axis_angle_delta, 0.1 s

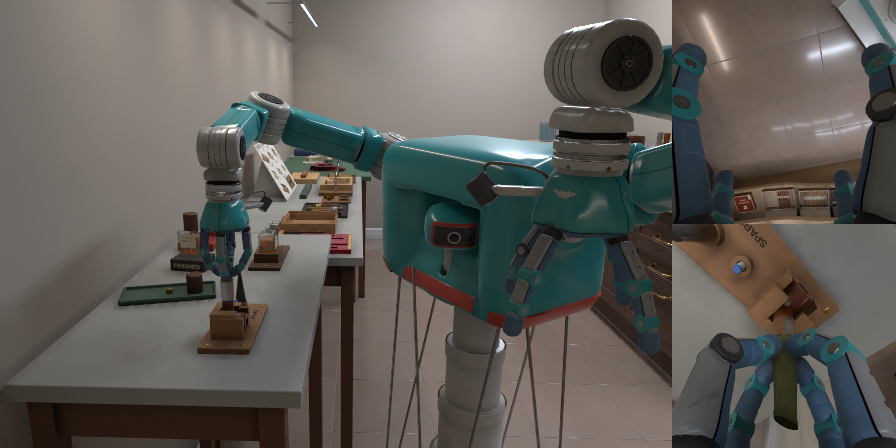R 507 -87 132, 0 -1 -100, 48 88 -1, 13, tips 0 -11 122, 11 0 122, 0 15 123, -13 0 122. L 350 492 246, 0 0 -100, 0 -100 0, 126, tips 0 73 123, 73 0 123, 0 -73 123, -73 0 123. Base. Camera 757 802 441, -45 -86 -24, -89 46 0

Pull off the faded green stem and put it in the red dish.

right position: 0.1 0.0 0.5; rotation: 0.00 0.05 -1.00 1.0; gripper: 0.0; thumb: 0.0 3.6 -3.7; index: -4.4 0.0 -5.7; middle: 0.0 -4.6 -5.8; ring: 4.4 0.0 -5.6
left position: 0.0 0.0 0.0
